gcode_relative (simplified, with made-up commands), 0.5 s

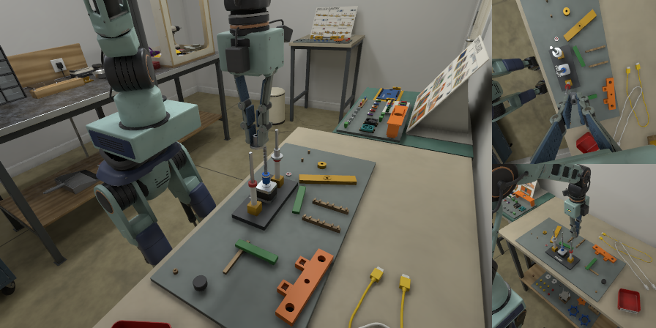R 462 -68 238, 1 0 -100, 100 -2 1, 14. Base. Camera 714 -480 475, -48 70 -53, 85 53 -7

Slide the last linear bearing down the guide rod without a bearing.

G91 G1 X-17.3 Y3.6 Z-14.6 A0.0 B0.0 C0.0 S0.0
